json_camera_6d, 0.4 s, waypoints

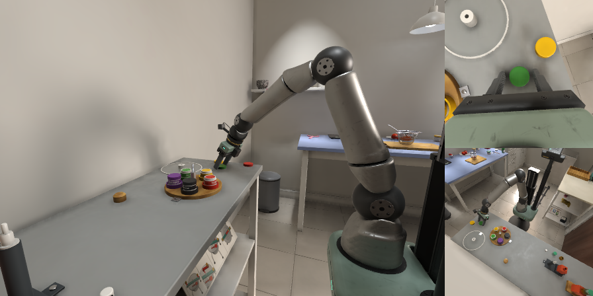R -5 73 955, -40 78 47, 58 -18 80, 59. Base. Camera 288, -1 -98 -21
{"arm": {"position": [-0.005, 0.073, 0.955], "rotation": [-0.708, -0.594, 0.382, 0.579, -0.179, 0.795], "gripper": 0.059}, "base": [0.000, 0.000, 0.000]}

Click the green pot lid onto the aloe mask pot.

{"arm": {"position": [-0.005, 0.072, 0.955], "rotation": [-0.708, -0.594, 0.382, 0.579, -0.180, 0.795], "gripper": 0.036}, "base": [0.000, 0.000, 0.000]}
